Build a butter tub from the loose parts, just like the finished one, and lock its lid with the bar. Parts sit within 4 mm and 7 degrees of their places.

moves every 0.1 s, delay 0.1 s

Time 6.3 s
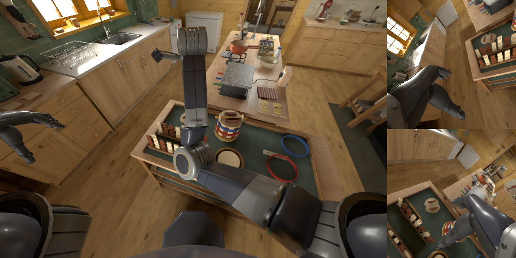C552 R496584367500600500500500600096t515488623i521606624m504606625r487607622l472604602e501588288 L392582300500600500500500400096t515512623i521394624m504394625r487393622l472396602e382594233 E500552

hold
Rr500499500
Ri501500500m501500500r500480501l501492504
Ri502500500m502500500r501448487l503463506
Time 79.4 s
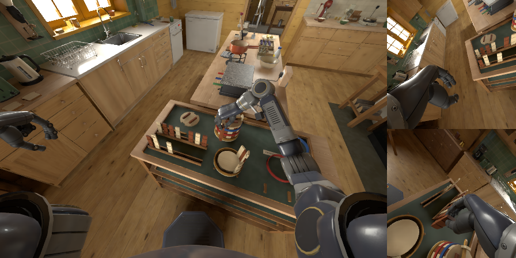C552 R540626350499600502400499495005t515537624i524556626m507557625r490543556l478541551e589607288 L392581299500600500500500400023t515472624i524434625m506435625r490460566l479461559e381594233 E500552

R560503498499464499500e524456514
R556509498499465499500e520454514
R541522498500466499500e507464515
R522537499500468499500e491480517
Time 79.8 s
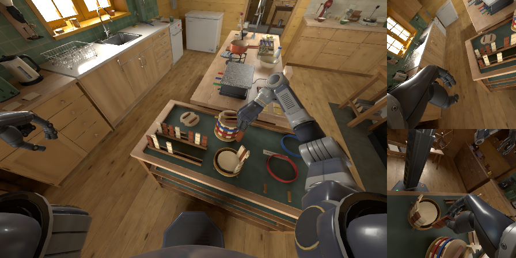C552 R565629349499600500416500445005t515537624i524556626m507557625r490543556l478541551e598591293 L392581299500600500500500400023t515472624i524434625m506435625r490460566l479461559e381594233 E500552

R507542499500475499500e483496515
R500537499500487500500e485505509
R499531499501495500500
R500526499
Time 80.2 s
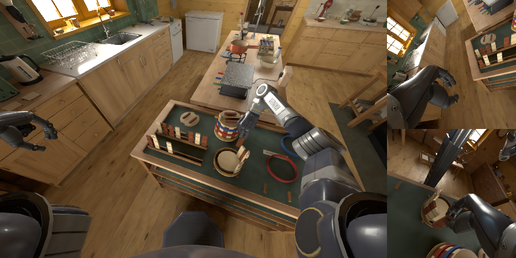C552 R568646349499600500436500423005t515537624i524556626m507557625r490543556l478541551e594587298 L392581299500600500500500400023t515472624i524434625m506435625r490460566l479461559e381594232 E500552

R501517498
hold
hold
R500499499
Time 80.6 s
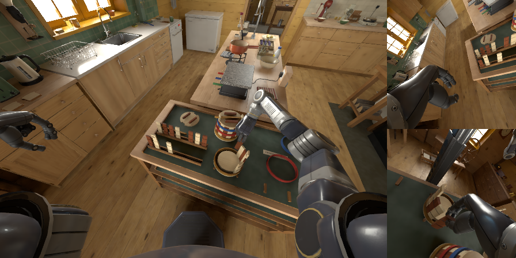C552 R568652349500600501436500423005t515537624i524556626m507557625r490543556l478541551e592590298 L392581299500600500500500400023t515472624i524434625m506435625r490460566l479461559e381594233 E500552

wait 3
Rt502512496
hold
hold
R497500497495501501500
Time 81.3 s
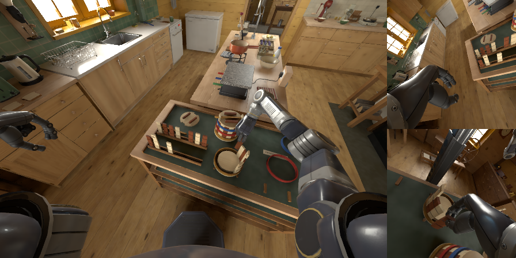C552 R568652349500600501436500423004t516537624i524556626m507557625r490543556l478541551e592590298 L392581299500600500500500400023t515472624i524434625m506435625r490460566l479461559e381594233 E500552

R495500496490501502500
R495501496492501503500
R496502496495500502500
R499503496497500502500
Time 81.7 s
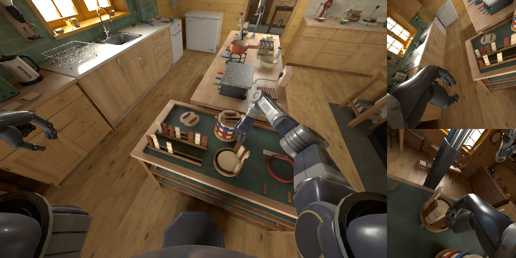C552 R566652348496599490435490424004t516537624i524556626m507557625r490543556l478541551e586589302 L392581299500600500500500400023t515472624i524434625m506435625r490460566l479461559e381594233 E500552

R500503498
R501503499
R502503499
R503502500
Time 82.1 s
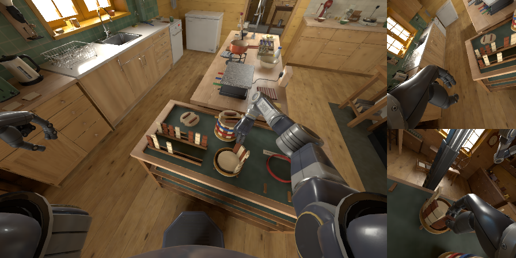C552 R566654348495599488436488425004t516537624i524556626m507557625r490543556l478541551e583589304 L392581299500600500500500400023t515472624i524434625m506435625r490460566l479461559e381594233 E500552

R503502501501501499500
R500505497503502497500
R498508492505503496500
R497510490505503496500
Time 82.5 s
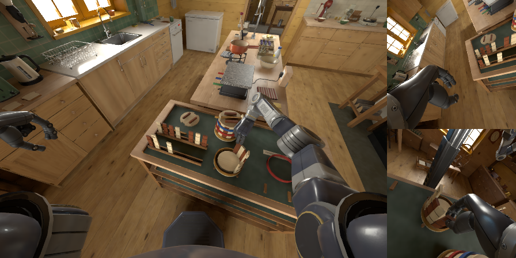C552 R566656347498600491434492425004t516537624i524556626m507557625r490543556l478541551e585590302 L392581299500600500500500400023t515472624i524434625m506435625r490460566l479461559e381594232 E500552

R497509491504502497500
R498506494
R499503497501501499500
hold
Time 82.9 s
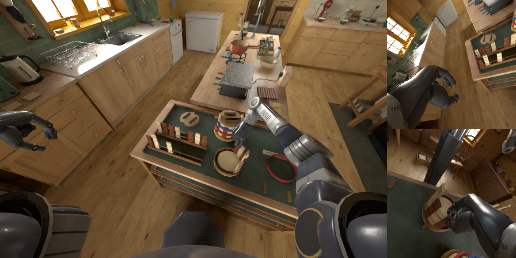C552 R565659345501600496432498427004t516537624i524556626m507557625r490543556l478541551e590594297 L392581299500600500500500400023t515472624i524434625m506435625r490460566l479461559e381594233 E500552

hold
hold
Rt502509497i499496498m499496498
Rt501503499i500498499m500499499
Rt500499500i500501500m500501500
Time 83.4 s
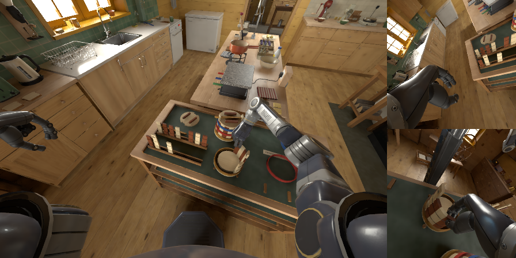C552 R565659345502600496431498427005t516537624i524556626m507557625r490543556l478541551e591595296 L392581299500600500500500400023t515472624i524434625m506435625r490460566l479461559e381594233 E500552

R500498499t500498500i500502500m500502500
R501487499t500497500i500503500m500503500
R499477499500503500500t500496500i500504500m500504500
R486478499501515500500t500493500i500508500m500507500r500498504l500500503e512500491
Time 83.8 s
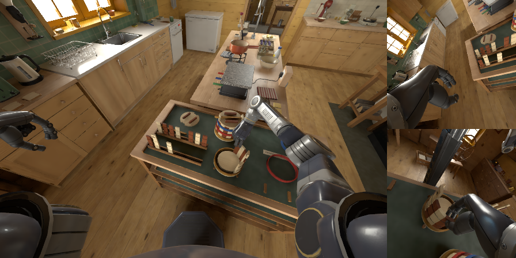C552 R565656345502600496431498428010t516534624i525559625m507559625r490543556l478541551e591594296 L392581299500600500500500400023t515472624i524434625m506435625r490460566l479461559e381594233 E500552

R472485499501527500500i499506500r500499503l500499503e512509485
R462492499500533500500r500498507l501498506e508517482
R457497500500534500500r500499504l500499503e503521482
R454500501500534500500r500500504l500500503e499522482
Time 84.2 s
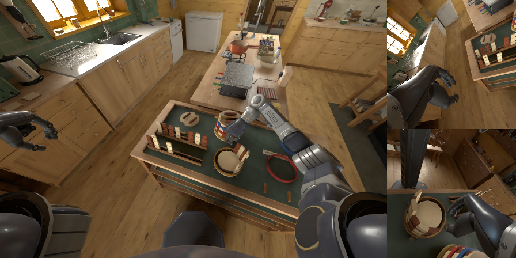C552 R552650345501600496408500460023t515528624i524565625m507566625r490541561l479540556e596597290 L392581299500600500500500400023t515472624i524434625m506435625r490460566l479461559e381594233 E500552

R453500501501534500500r500500502l500500502e497521483
R454499500501534500500r500500502
R454499500501534500500r500500502
R454500500501534499500r500500502l501500501
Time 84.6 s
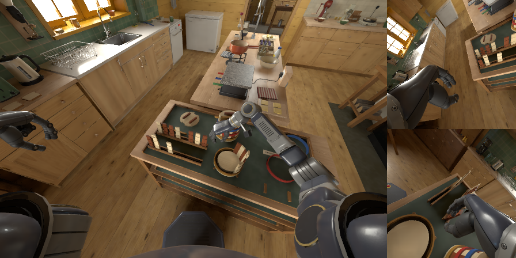C552 R532651346500600497400500510023t515527624i524565625m507566625r490541564l478540558e595607283 L392581299500600500500500400023t515472624i524434625m506435625r490460566l479461559e381594233 E500552

R454500500501534499500r500499501
R454500500501534500500r500499501
R453500500501534501500
R453499500501534500500e472508512
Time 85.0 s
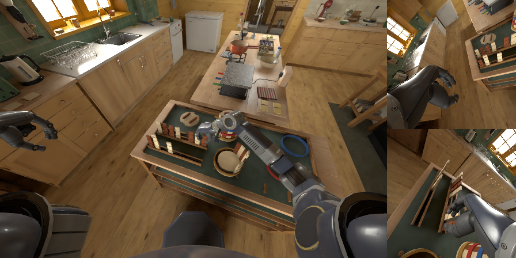C552 R512651347500600498418501557023t515527624i524565625m507566625r490540566l479540559e589613281 L392581299500600500500500400023t515472624i524434625m506435625r490460566l479461559e381594233 E500552

R454499501500535500500
R454500501501535500500
R455501500501534499500
R455501500500534499500
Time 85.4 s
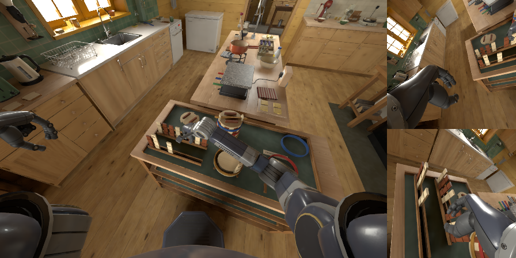C552 R491650347499600499456500590023t515527624i524565625m507566625r490540566l479540559e574616287 L392582299500600500500500400023t515472624i524434625m506435625r490460566l479461559e381594233 E500552

R455500501500535499500e439486524
R454499501501535499500e434480521
R457501501502534500500e432478513
R470511499501530500500
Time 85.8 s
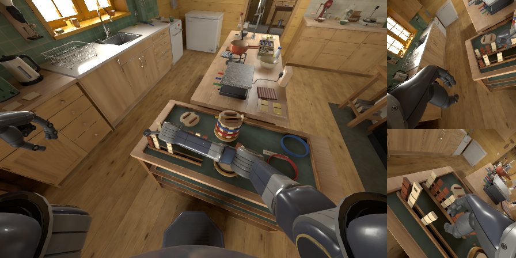C552 R471651348500600499506501600023t515527624i524565625m507566625r490540566l479540559e548611296 L392582299500600500500500400023t515472624i524434625m506435625r490460566l479461559e382594233 E500552

R485521498501524500500
R495525498501514500500
R500522499
R502513499
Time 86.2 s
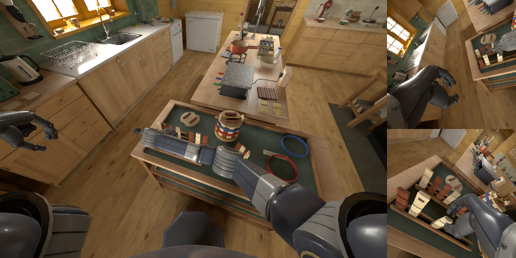C552 R465660348500600500535499594023t515527624i524565625m507566625r490540566l479540559e531607295 L392582299500600500500500400023t515472624i524434625m506435625r490460566l479461559e382594233 E500552

hold
hold
hold
hold
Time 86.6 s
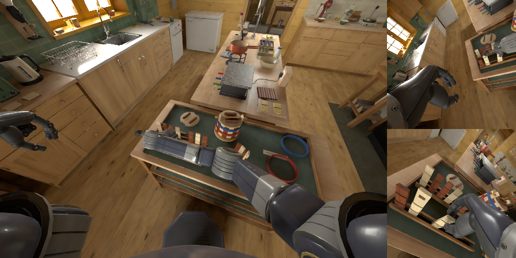C552 R465662348500600501534499594023t515527624i524565625m507566625r490540566l479540559e530608294 L392582299500600500500500400023t515472624i524434625m506435625r490460566l479461559e382594233 E500552

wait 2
Rt500505500i500495500m500495500
hold
Rt499505500i500495500m500495500
Rt499505500i500494500m500495500
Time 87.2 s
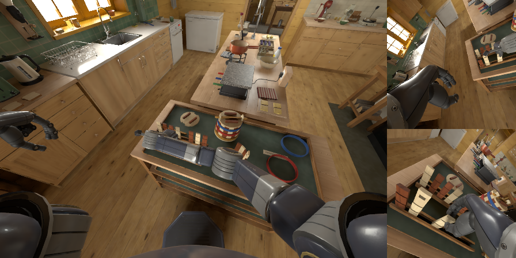C552 R465662348500600501534499594016t516531624i524562626m507562625r490540566l479540559e530608294 L392582299500600500500500400023t515472624i524434625m506435625r490460566l479461559e382594233 E500552

Rt500505500i500495500m500495500
Rt500505500i500494500m500495500
Rt500503500i500494500m500495500
Rt500503499i500498499m499499499
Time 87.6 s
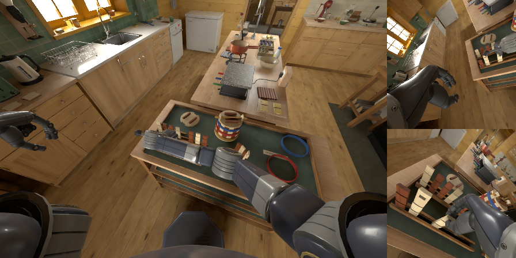C552 R465662348500600501534499594007t515535625i524557626m507557626r490540566l479540559e530608295 L392582299500600500500500400023t515472624i524434625m506435625r490460566l479461559e382594233 E500552

Rt501508497i499497498m499498498r500500498l500500499
Rt502513495i498496497m499496497r500500497l500500497
R501492499t502513496
R501479499i499494498m500495498r500500497
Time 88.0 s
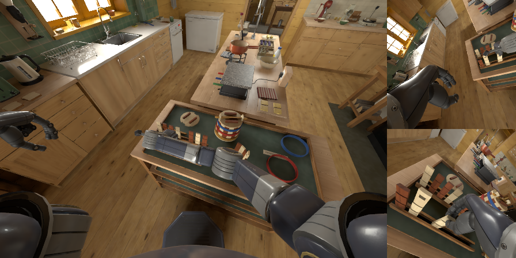C552 R465662348500600501534499594005t515536624i524556625m506557625r490540565l479540558e530608294 L392582299500600500500500400023t515472624i524434625m506435625r490460566l479461559e382594233 E500552

R502466499500495500500t501511497r500500497l501501498
R502456498500487500500l501501498
R503452498500478500500r500500497l500501498e522492514
R505451499500470500500e528491515
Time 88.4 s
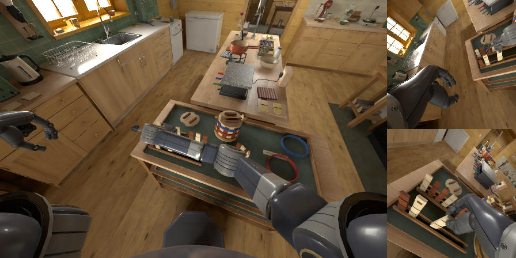C552 R465649348500600501526499597005t515537624i524556625m507557625r490540561l479540555e533606297 L392582299500600500500500400023t515472624i524434625m506435625r490460566l479461559e382594233 E500552

R512457500500465500500r500501497l500500498e535495512
R523468500500464500500e543500506
R536480501499465500500r500501498l500501498
R546491501499465500500
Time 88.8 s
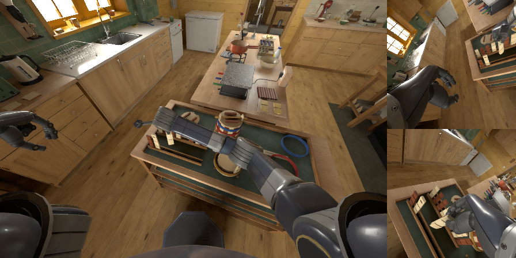C552 R470631348500600501477499597005t515537624i524556625m507557625r490541558l479541553e549604302 L392581299500600500500500400023t515472624i524434625m506435625r490460566l479461559e382594233 E500552

R552497502500464500500r499501499
R555499502500464500500
R555500502500465500500e545500485
R554501502500464500500r500501499l500500499
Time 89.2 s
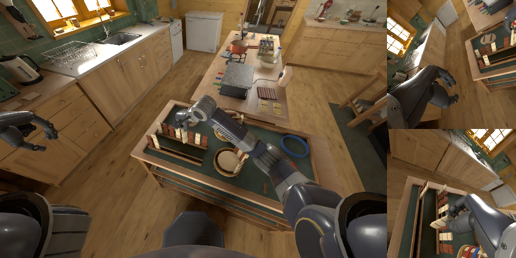C552 R491629350500600500431500572005t515537624i524556625m507557625r490542557l478542552e572609296 L392582299500600500500500400023t515472624i524434625m506435625r490460566l479461559e381594233 E500552

R555500502500464499500
R555499502500464499500
R555500502500464500500
R554500502500464500500
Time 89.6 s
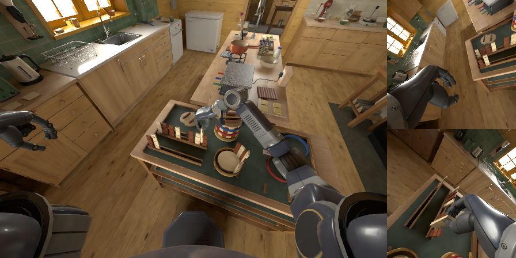C552 R514629351500600501404500528005t515537624i524556625m507557625r490542556l478542551e585606291 L392581299500600500500500400023t515472624i524434625m506435625r490460566l479461559e381594233 E500552

R554500502499464499500
R554499502499464499500
R554500502500464500500e504472516
R553501502500464499500e501469517
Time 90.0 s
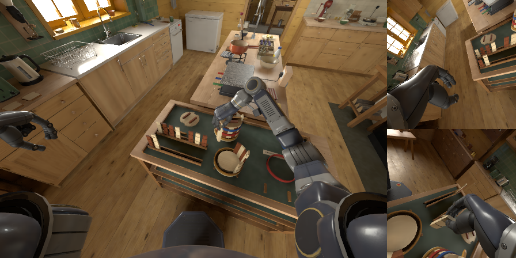C552 R537629352500600500403500475005t515537624i524556625m507557625r490542556l478542551e590598295 L392581299500600500500500400023t515472624i524434625m506435625r490460566l479461559e381594233 E500552

R547506501500464499500e495471519
R537515500500463499500e487477519
R525528500500463499500e479484519
R512541500500464498500e471491519
